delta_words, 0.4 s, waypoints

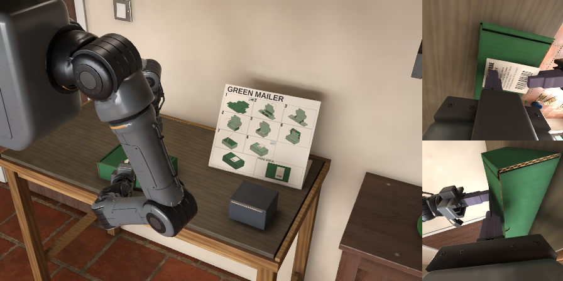R -236 827 1197, 7 16 98, -7 99 -15, 0. L -202 830 1284, -6 99 -13, -41 -14 -90, 0. Base. Camera 927, 1 52 85, 100 -2 0

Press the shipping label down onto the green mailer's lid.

R right 0 open 1 L down 6 tipaway 0 open 1 B500500500
